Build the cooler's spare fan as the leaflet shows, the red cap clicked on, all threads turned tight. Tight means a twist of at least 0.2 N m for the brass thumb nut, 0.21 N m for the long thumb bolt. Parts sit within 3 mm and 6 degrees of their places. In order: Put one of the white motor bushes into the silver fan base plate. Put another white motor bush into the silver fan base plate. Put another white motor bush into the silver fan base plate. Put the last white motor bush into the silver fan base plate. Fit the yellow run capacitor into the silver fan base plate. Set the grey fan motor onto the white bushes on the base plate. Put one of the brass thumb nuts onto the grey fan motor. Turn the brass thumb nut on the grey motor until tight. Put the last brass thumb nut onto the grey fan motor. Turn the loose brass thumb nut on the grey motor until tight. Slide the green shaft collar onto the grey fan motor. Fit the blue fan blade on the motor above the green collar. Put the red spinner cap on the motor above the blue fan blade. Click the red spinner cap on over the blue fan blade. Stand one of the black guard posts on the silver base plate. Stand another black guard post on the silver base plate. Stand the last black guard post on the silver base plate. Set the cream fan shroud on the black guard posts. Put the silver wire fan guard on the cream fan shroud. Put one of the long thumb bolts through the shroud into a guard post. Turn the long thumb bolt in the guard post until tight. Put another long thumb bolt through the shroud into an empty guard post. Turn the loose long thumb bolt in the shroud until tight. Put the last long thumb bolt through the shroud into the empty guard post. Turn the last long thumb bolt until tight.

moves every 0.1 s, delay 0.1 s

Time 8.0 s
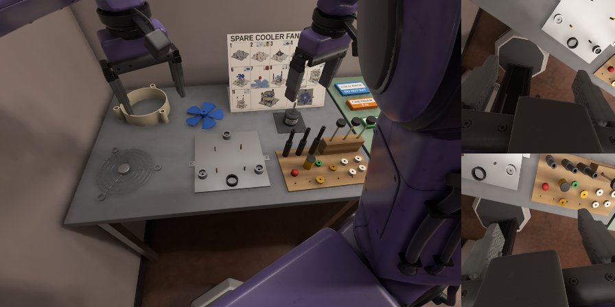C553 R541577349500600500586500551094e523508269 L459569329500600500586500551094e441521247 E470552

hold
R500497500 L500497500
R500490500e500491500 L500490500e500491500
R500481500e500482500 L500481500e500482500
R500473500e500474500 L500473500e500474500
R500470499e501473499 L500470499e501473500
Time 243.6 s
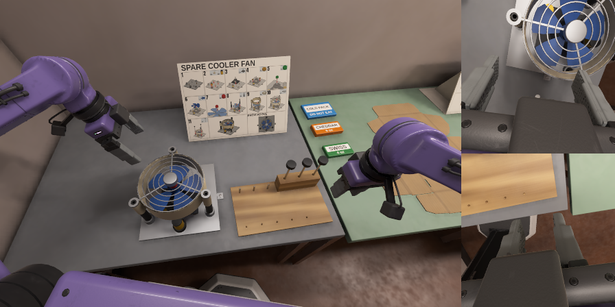C554 R568624305498600510599500514037e630574242 L434610331532594504513500401094e368570261 E508554

R500500500 L487490507500515497500
L494495503
hold
L500500500500500500500
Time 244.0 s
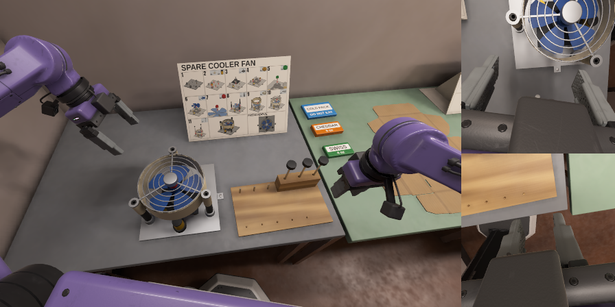C554 R568624305499600509599500514037e630574242 L429607333538593496489500401094e369568263 E508554

hold
hold
B500500501
B500500508
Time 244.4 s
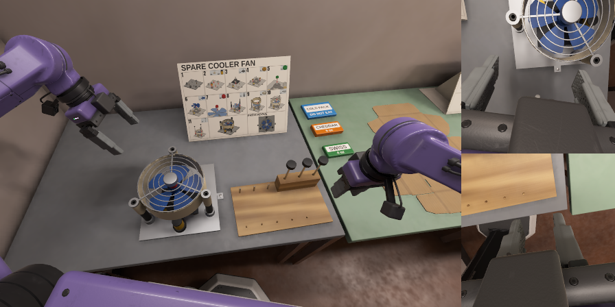C554 R568624305499600509599500514037e630574242 L429607334538593496489500401094e369568263 E508554

B500500523
R499500500 L499500499 B500500541
B500500556
R497499501 L497500499 B500500567
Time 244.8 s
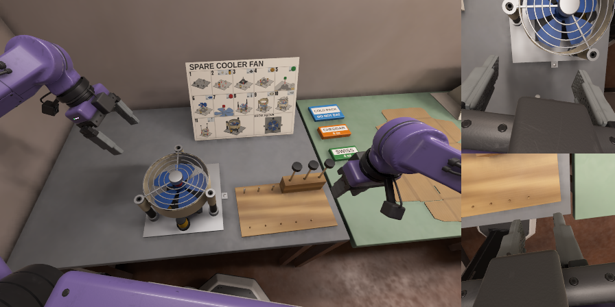C554 R568624305498600510599500514037e629574242 L429606334537593496489500401094e368568263 E508554

B500500573
B500500575
B500500572
B500500565
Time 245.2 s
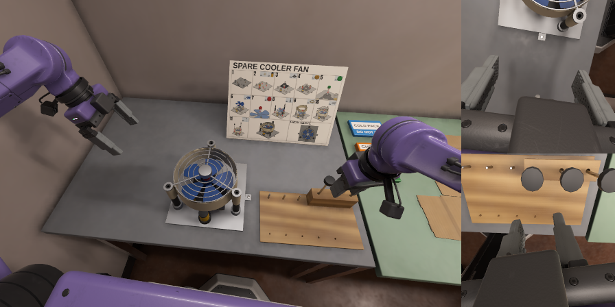C554 R568624305499600509599500514037e630574242 L428607333538593496489500401094e369569262 E508554

L500500500 B500500553
B500500539
B500500522
R502501499 L502499500
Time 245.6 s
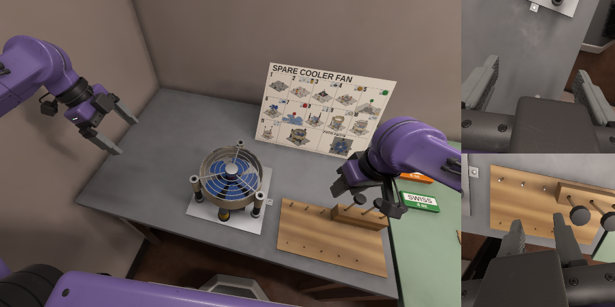C554 R568624305499600509599500514037e630574243 L429607333538593496489500401094e369569262 E508554

L503499501
hold
hold
hold
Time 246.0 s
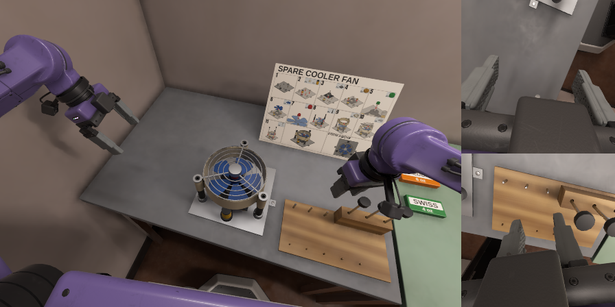C554 R568624305499600509599500514037e630574242 L429606334537593496489500401094e368568263 E508554

hold
R513500498498508500500
R527501496496516500500
R540502494494526500500
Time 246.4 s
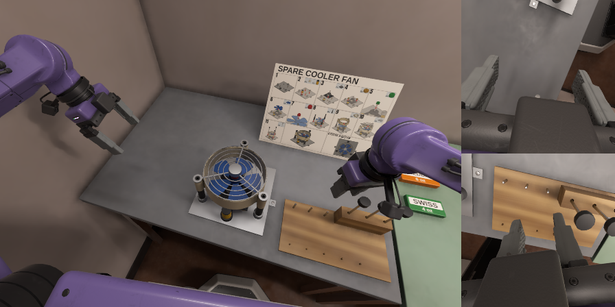C554 R569624305499600509599500512037e630574242 L429606334538593496489500401094e369568263 E508554

R542504494493530500500
R535509495494526500500
R524512497496518500500
R512510498
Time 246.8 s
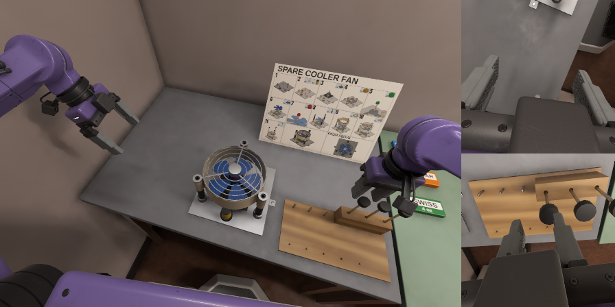C554 R583626303500600501598500479037e631574234 L429606334538593496489500401094e368568263 E508554

hold
hold
R500500500500500500500
hold
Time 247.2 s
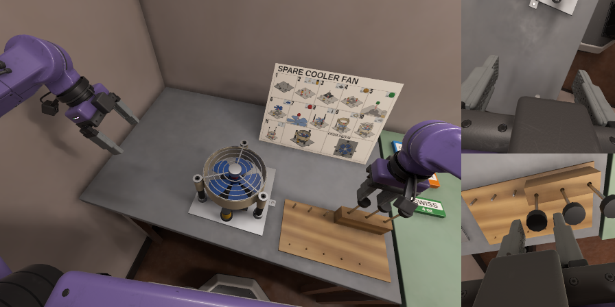C554 R586628302500600500596500472037e632574232 L429606334538593496489500401094e369568263 E508554

R499501500
R498506499502500499500
R496512498503500499500
R497515498
R499514498
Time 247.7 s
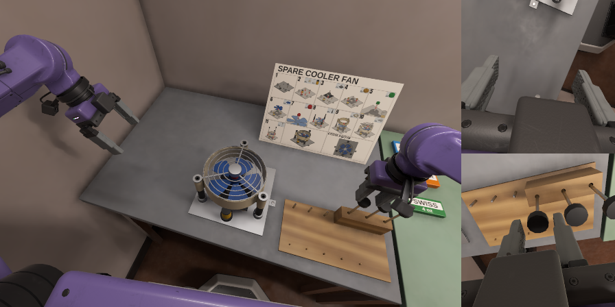C554 R585630302501600502596499472037e632575232 L429606334538593496489500401094e369568263 E508554

R500509499501500499500
hold
hold
R500500500500500500483
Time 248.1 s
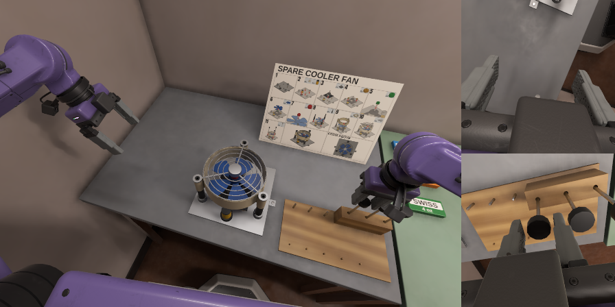C554 R585634302502600503596499472037e632575231 L429606334537593496489500401094e368568263 E508554

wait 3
R500500500500500500492
hold
hold
R500487500
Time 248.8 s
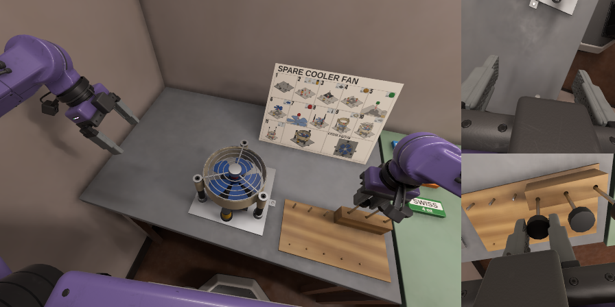C554 R585634302502600503596499472027e632575231 L429606334538593496489500401094e369568263 E508554

R500473499
R499454499
R498444498500498500500
R495436499499489500500
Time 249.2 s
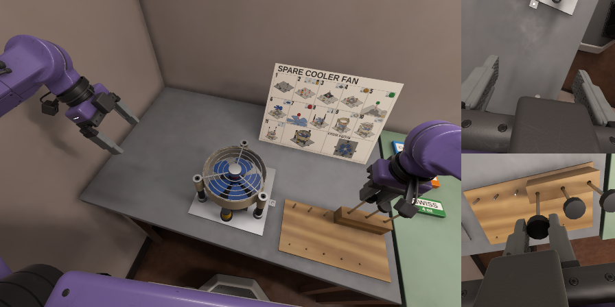C554 R585623302502600503596499472027e632574231 L429606334537593496489500401094e368568263 E508554

R491435500499477500500
R477441503499461500500e496486527
R463450506499448500500e492485539
R450466508499438500500e488488548
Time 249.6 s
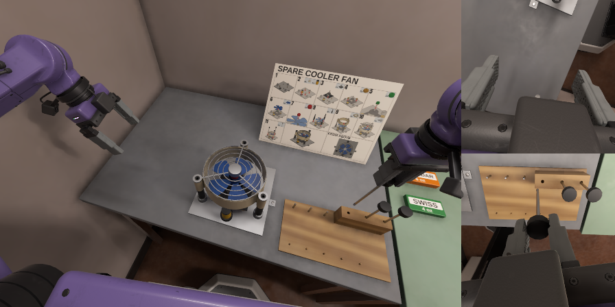C554 R580601302501600503600499504027e631569236 L429606334537593496489500401094e368568263 E508554

R444478510499434500500
R443490509500433500500
R445494509500433500500e478500550
R448497508500433501500e475507549
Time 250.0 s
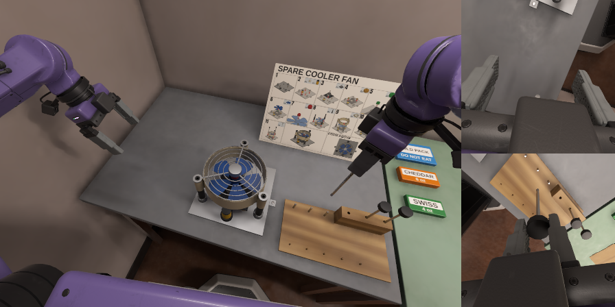C554 R561594305499600502566499575027e626565253 L429606334537593496489500401094e369568263 E508554

R450498508499433501500e471510549
R452499508500433500500e468511546
R452498509500433500500e467508542
R453498508501433500500e464504538
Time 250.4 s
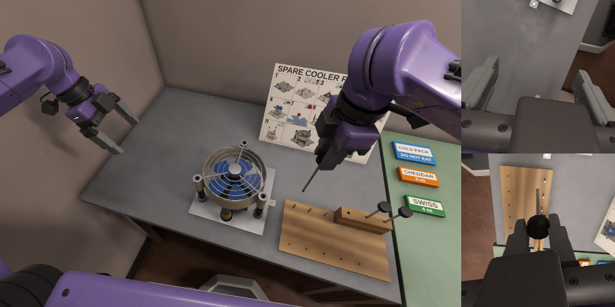C554 R543593307498600500489500599027e615567270 L429606334537593496489500401094e368568263 E508554

R453498508500434500500e463499534
R454498508501434500500e462496530
R454498508501433500500e461495527
R453498509501433501500e460495524
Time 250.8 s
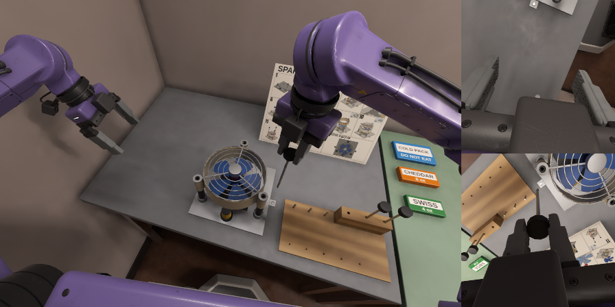C554 R526592310500600498419501559027e602567283 L429606334537593496489500401094e369568263 E508554

R452498509501433501500e457492522
R451498509501433501500e455493520
R449498509501433500500e452495518
R447498510501433501500e448497516
